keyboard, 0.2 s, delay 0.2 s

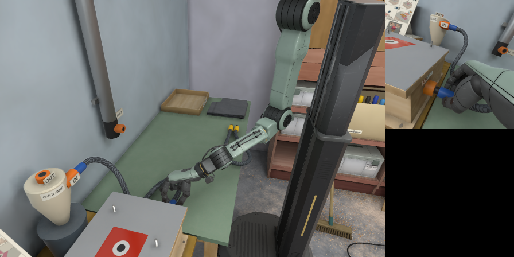R -90 732 661, -30 90 -31, -93 -20 30, 22, tips 20 33 148, 30 74 150, 8 75 149, -13 52 67. Base. Camera 838, -1 52 86, 100 1 0

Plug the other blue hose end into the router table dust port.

> r1 s4 x15 thumb 0 4 -2 index 0 -2 -1 middle 0 -2 -1
